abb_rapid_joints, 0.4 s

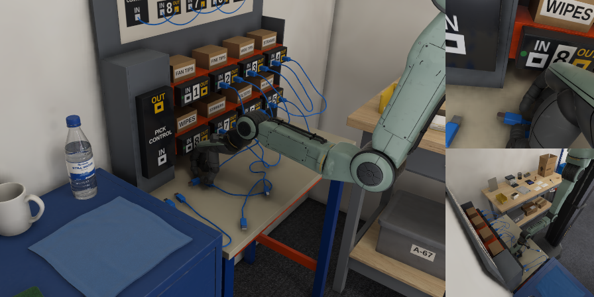R joints -8 6 89 4 -55 29, 641 129 15, 7 36 -93, 97 -24 -2, 12, tips 22 34 129, 23 78 131, 8 53 90, -13 48 80. Torso joints 735. Base. Camera -176 830 714, 63 -61 -48, -69 -72 2
MoveAbsJ [-7.9,6.3,89.1,3.7,-54.6,28.5], vmax, fine, tool0;
g_MoveTo 12.3;
Set_thumb [21.8,33.8,129.2];
Set_index [23.3,77.5,130.9];
Set_middle [8.3,52.8,89.5];
Set_ring [-13.0,48.3,80.1];
Set_torso [734.9];
Set_base [0.0,0.0,0.0];

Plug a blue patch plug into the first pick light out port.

MoveAbsJ [-6.8,7.6,83.9,9.3,-51.2,23.7], vmax, fine, tool0;
g_MoveTo 12.7;
Set_thumb [21.7,33.9,129.2];
Set_index [23.4,77.9,131.2];
Set_middle [8.3,52.6,89.0];
Set_ring [-12.9,48.3,80.1];
